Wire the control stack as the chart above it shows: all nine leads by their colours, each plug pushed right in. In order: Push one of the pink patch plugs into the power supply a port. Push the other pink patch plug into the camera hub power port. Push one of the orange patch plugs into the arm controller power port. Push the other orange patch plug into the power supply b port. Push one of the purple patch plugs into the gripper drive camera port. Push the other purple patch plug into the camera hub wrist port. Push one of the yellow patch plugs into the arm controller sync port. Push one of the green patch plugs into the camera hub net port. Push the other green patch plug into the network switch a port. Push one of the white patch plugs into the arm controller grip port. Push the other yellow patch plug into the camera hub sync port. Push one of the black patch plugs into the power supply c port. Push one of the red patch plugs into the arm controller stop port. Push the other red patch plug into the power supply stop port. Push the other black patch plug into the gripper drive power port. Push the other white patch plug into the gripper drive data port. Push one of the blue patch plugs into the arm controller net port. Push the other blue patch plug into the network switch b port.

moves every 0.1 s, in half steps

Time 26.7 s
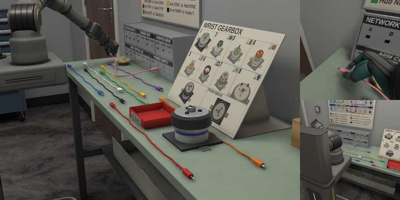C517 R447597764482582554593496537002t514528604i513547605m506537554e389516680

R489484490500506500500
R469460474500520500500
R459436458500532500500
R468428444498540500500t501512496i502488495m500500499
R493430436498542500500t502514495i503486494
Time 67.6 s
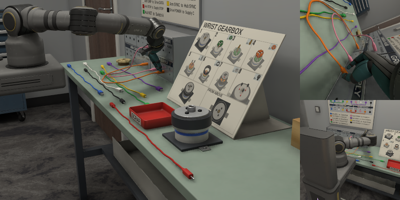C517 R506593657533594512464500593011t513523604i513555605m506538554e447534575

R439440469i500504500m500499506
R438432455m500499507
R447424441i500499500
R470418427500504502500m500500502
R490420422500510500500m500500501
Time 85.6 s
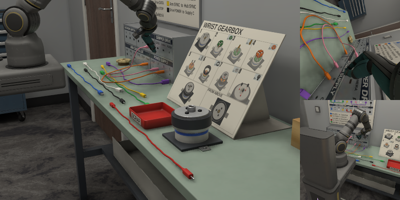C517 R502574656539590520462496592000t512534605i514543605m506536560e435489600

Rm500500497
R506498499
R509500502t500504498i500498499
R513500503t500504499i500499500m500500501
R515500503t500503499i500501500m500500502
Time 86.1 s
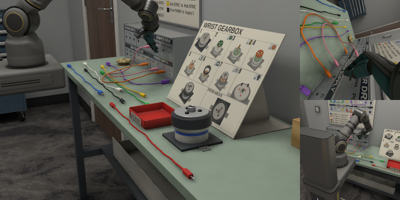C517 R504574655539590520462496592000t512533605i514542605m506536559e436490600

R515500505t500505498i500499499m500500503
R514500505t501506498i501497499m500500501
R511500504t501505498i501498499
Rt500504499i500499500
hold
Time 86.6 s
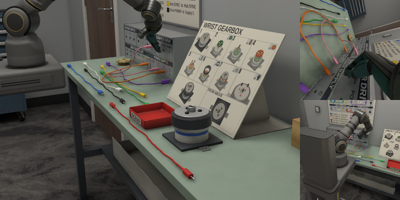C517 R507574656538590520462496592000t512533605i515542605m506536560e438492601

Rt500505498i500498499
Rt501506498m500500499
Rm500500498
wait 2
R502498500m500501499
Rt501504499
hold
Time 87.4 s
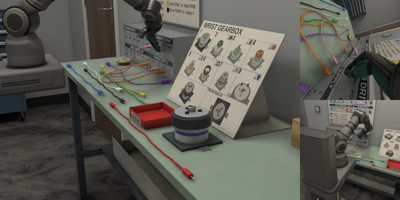C517 R507574656539590520462496592000t512535604i514544606m506537558e438492601

hold
R500498498t500504498
R498496499
hold
Rt501503499
Ri501497499
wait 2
R502500500t500501499i500499499
Rt500494500i500506501m500499502
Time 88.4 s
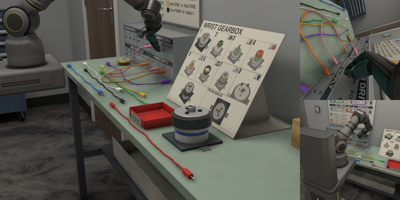C517 R507574656539590520462496592000t512535604i515544605m506537558e438492601

Rt500486500i499514501m500499504
Rt500484500i498515500m500500504
R500498500t500489500
R498494499
R490478494t500499500i499501500
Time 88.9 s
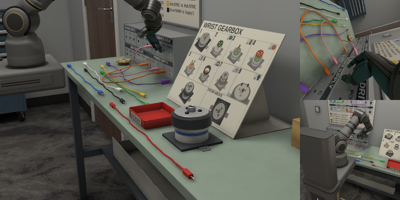C517 R507574656539590520462496592017t512519604i513559605m506537562e438492601

R479464489
R458454479i500499500
R438454474e440448481
R425456469t500501501
R425460469
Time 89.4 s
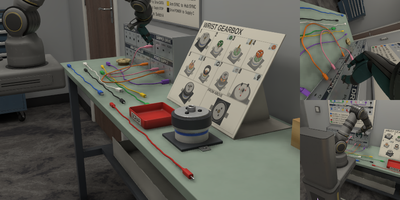C517 R496564652539590520462496592016t512519604i513559606m506537562e427482599

R447474478
Ri500499500
hold
hold
hold
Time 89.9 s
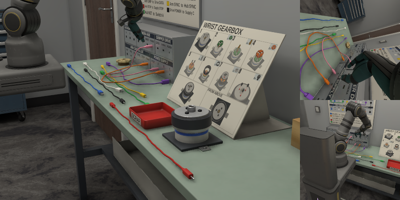C517 R490561649539590520462496592015t512520605i513558606m506537562e420478599

R513532485500498500500
R526564471
R538588462500498500500
R541588464
R549580472498498500500
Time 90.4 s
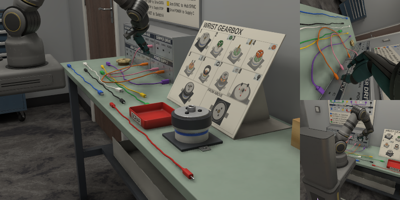C517 R495575643538590521460496592015t512520605i513558606m506537562e430485595

R559570480498498500500
R568558492
R571548497500498500500e554572501
R560534500e542560504
R544522502500500500500e528544504
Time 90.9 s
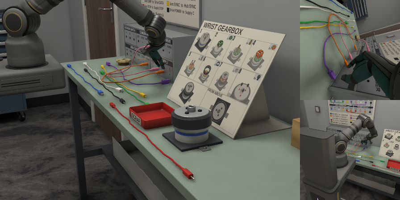C517 R510588641537591521459496591015t512520605i513558606m506537562e443501595

R523510501
hold
R502500500
hold
hold
R498524500500496500500
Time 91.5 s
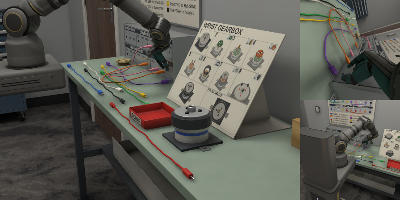C517 R513590641537591521459496591015t512520605i513558606m506537562e445504595

R498548499500494500500
R498560499500494500500
R498554499500496500500
R500544500
R500534500500498500500
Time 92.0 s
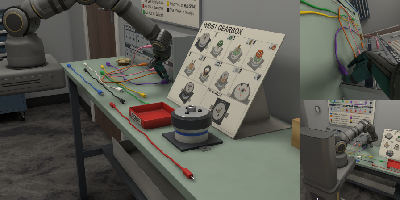C517 R512601641536591522455496589015t512520605i513558606m506537562e449511596

R500520500
hold
hold
hold
Rt501504500i500496500
Rt500506500i500494500
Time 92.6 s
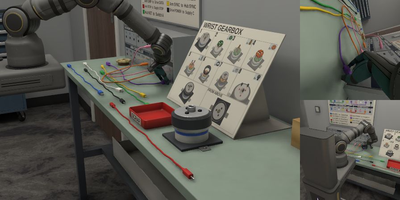C517 R512603641536591522455496589014t512521605i513558606m506537562e449513596

Rt500506500i500494500
Rt500506500i500494500
Rt500506500i500494500
Rt500505500i501494500
Rt500502499i500497499
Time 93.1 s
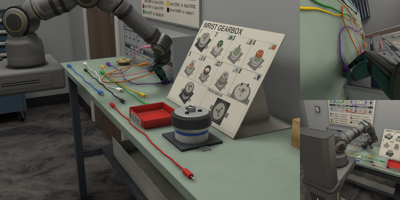C517 R512603641536591522455496589003t513528605i513550606m506537562e449513596

Rt501511496i502488495m500500499
Rt502521491i504479490m500500497
Rt503527487i505475487
R500498500m500500497
R500488498i505475487m500500497
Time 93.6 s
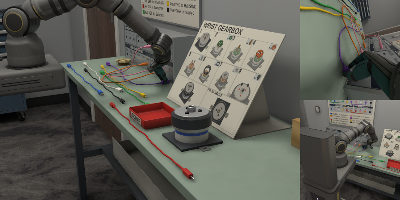C517 R512603641536591522455496589000t512530604i514548605m506537559e449513596

R495476497
R488462495m500500497
R482458492
R486468493
R493484496t504525488m500500498
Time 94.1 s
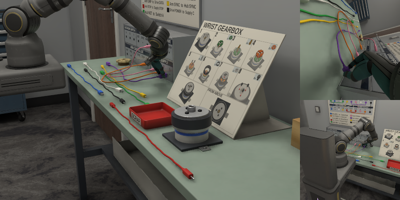C517 R510596640536590522455496589000t512530604i513548605m506537555e446506595

hold
hold
R486500495e495492487
R472500488498500500500
R463498482493502498500
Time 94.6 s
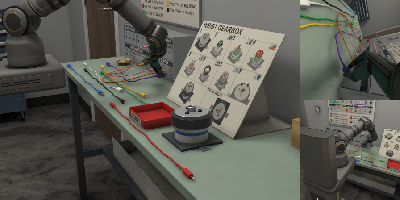C517 R507596639536591522455496589000t513530604i513548605m506537554e445504593

R463498482486506495500
R471498482477510491500
R480496484469514489500
R487496489464516486500
R491496490462518487500
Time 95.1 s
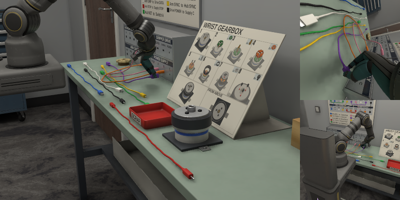C517 R501596634544590502463516592000t513530604i513548605m506537554e439493597

R496498491462518487500
R498498492462516488500
R500498492463516490500e473480585
R502496491463516490500e472488597
R502496493461518491500e470496606
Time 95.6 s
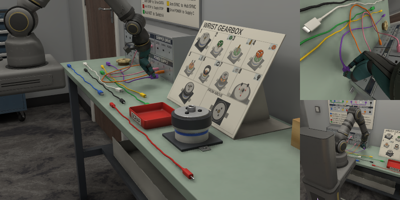C517 R501595631550581470478545586000t513530604i513548605m506537554e433488613

R502498493461518491500
R502500493459518493500e467522613
R504502491459516493500
R504502493459516493500e463552620
R504506491460516495500
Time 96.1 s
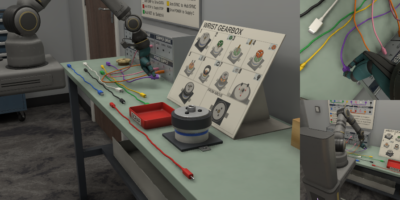C517 R502595628548565440492571570000t513530604i513548605m506537554e426492637

R504512493462516497500e467578604
R504520493467514498500e475582584
R503526495479508497500e485568557
R501528498e495544530
R500524498e500528516
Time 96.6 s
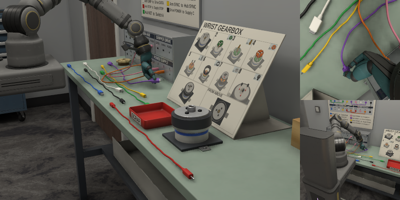C517 R502599627543549424499584554000t513530604i513548605m506537554e421508654

R501518498e500520510
Re501512506
R500504498
R500500500500500500500
hold
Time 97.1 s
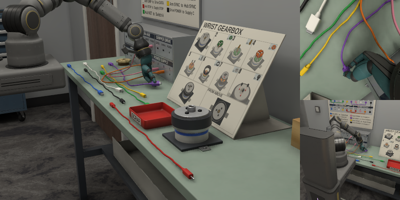C517 R502601627543549424499584554000t513530604i513548605m506537554e421510655

hold
Rt504520492i504480491m500501499
Rt501507498i501493498m500500499
Rt500499500i500501500m500499500
Ri500501500m500499501
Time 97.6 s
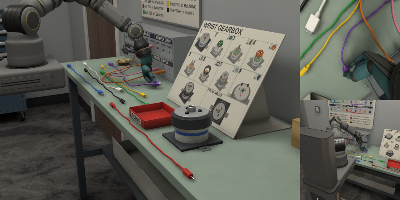C517 R502601627543549424499584554002t513529604i513549606m506537553e421510656

Rt500499500i500501500
Rt500498500i500502500
Rt500495499i500505499m500500501
Rt500490500i500510499m500500503
Rt500492500i500508500
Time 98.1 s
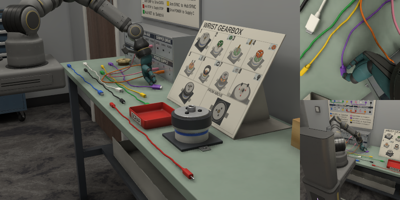C517 R502601627543549424499584554010t513523604i513555605m506537555e421510655

Rm499500505
Ri499505501m499500505
Ri499506500m500500505
Rm500500502
Ri499507500m500500502
R499500502i499507501m500500501
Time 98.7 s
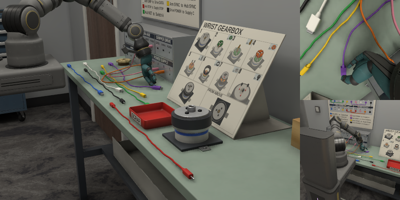C517 R502601626543549424499584554016t512518604i513557604m505536562e421510655

R496490509i499508501
R492480516502500501500i499508501e481492507
R491470514515500501500
R494468508529502501500i500499500
R498472499539502501500i500496500
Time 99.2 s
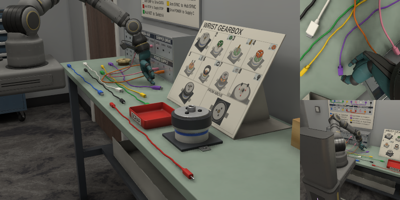C517 R500596629543555428499580561020t512518604i512564606m505536562e419505653

R502478493544500502500
R504482491544500502500
R506484490544500502500
R505486488546500501500
R505486486546500501500
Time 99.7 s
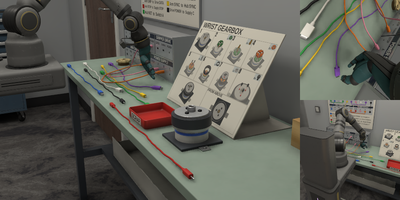C517 R501593628542577451498554584018t512518604i512561606m505536562e426490634

R507486486546500501500
R505488486546500501500
R507490486545500499500i500499500
R505492486545500499500
R507492486545500499500
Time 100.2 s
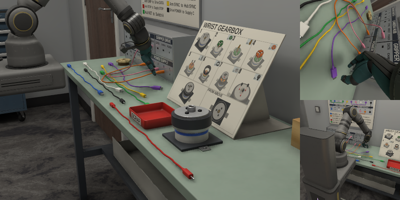C517 R502591627542589481499522598018t512518604i512561606m505536562e431487618

R505492486543500500500
R505492486535500500500
R502494491525500500500
R501498496514500499500
hold
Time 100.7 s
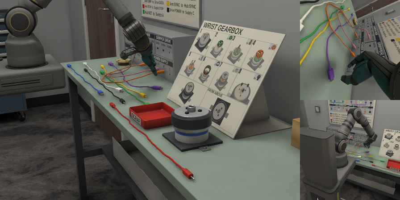C517 R503590625542591503499497600018t512518604i512560606m505536562e435489611

hold
hold
hold
R501510498500514502500i500497499
R503522495501526504500t500507499i501491498m500500499
R503532495501536506500t500501500i500498500m500501500
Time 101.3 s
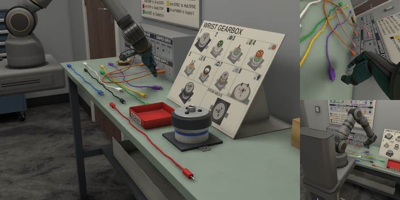C517 R503592625542591501506496600015t513519604i513557605m505536562e435490611

R502534493499538506500t501505499i501495499m500500499
R503534495501538506500t500499501i500503501m500500501
R501536496501534504500
R501534496501522504500
R499532496500512502500
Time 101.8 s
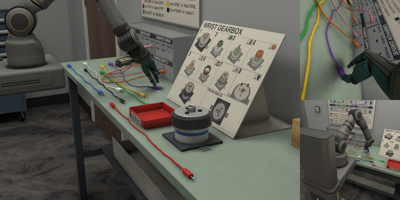C517 R503600623537593491533496594014t513521605i513558605m505536563e437492612

R500522498
R500516500
hold
hold
hold
Rt500504500i500497500
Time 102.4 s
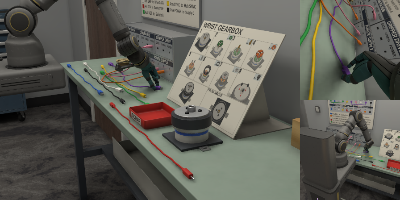C517 R503603623536593491535496594014t513521605i513558605m505536563e439494612

Rt500507500i500495500
Ri500495500
Rt500506500i500494500
Ri500494500
Rt501510497i501490497m500500499
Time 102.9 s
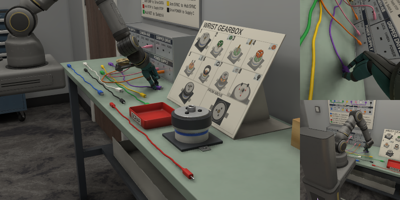C517 R503603623536593491535496594006t512526605i513552606m505536563e439494612

Rt502520492i503482492m500500497
Rt503527487i505475487
Rm500500497
R500490500t503527488i505474488m500500497
R500480500
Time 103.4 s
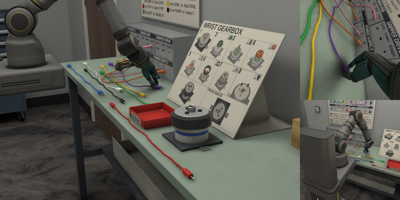C517 R503602623536593491535496594004t512528604i513551605m506537558e439494612

R500464500m500500497
R500456500
R500466500
Rm500500498
R502496500
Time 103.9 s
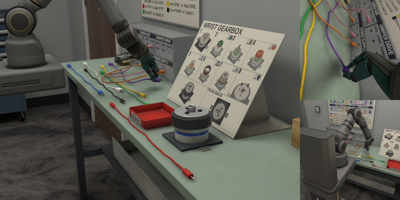C517 R503596623536593491535496594004t512528604i513551605m506537555e435489611

hold
Rm500501498
R499500494
R490494467
R483488436
R487484413
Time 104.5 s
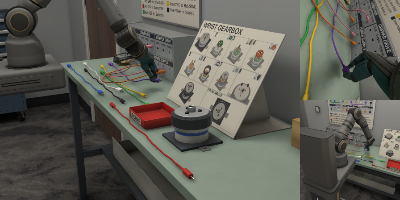C517 R502595618536593491535496594004t512528604i513551605m506538553e434488609

R498484406
R509484401
R515482408
R515468443498492500500
R510454489498484500500
